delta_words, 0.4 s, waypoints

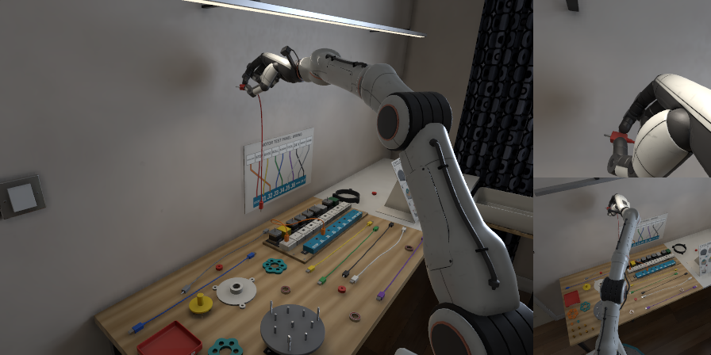R -74 93 1115, -77 60 21, -21 -54 81, 2, tips 25 49 155, 26 80 157, 10 65 88, -14 61 79, -31 60 72. Base. Camera 717, 0 35 94, 100 -1 0

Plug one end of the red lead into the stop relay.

R up 4 tipaway 0 close 2t501506497i501494497m500500500r499500500l501500500 B500500500
